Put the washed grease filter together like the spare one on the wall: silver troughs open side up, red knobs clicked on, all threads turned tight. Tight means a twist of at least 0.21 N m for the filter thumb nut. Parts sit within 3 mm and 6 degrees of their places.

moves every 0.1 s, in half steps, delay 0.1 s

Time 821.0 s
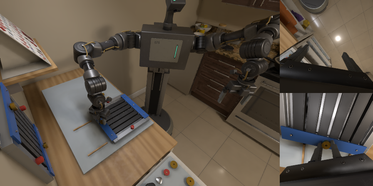C541 R449677383500600500592500461027e425587435 L628625383500600500600500492110e664541432

hold
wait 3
R502500501500500500510
R502500501500500500507
hold
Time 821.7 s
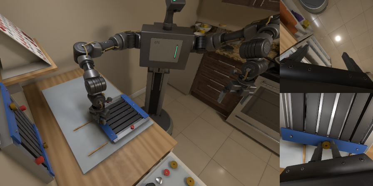C541 R449677383500600500592500460029e425587435 L628624383500600500600500492110e664541432

hold
R499490502
R499476502
R498470508500494500500
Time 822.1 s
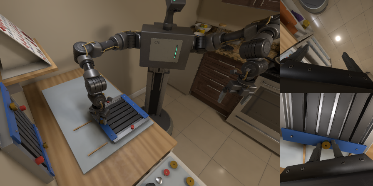C541 R449677384500600500592500460034e425587435 L628625383500600500600500492110e664542432

R496474520500482500500e488472514
R491484543500462500503e473470529
R485490565500440500500e457474545
R481494585500424500500e449484557
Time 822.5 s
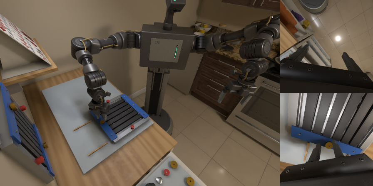C541 R448672389500600500597500477037e422581438 L628625383500600500600500492110e664542432

R480498596501414498500e444492565
R480498600501408498500e447494569
R480500600500406500500e450498571
R481500599500408500500e454500573
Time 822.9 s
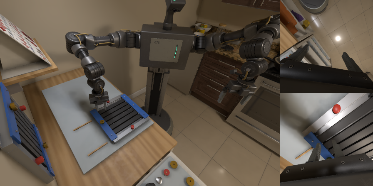C541 R444671409500600499593500537037e410579451 L628624383500600500600500492110e664541432

R480500600502408501500
R480500600502408501500
R480500600500408500500
R479500602500406500500
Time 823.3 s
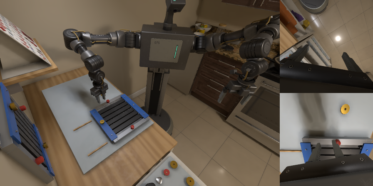C541 R440671429500600499551501586037e401580466 L628624383500600500600500492110e664542432

R480502600502406501500
R481510594502412501500e475524584
R484520584502422501500e478524579
R488530564500440500500
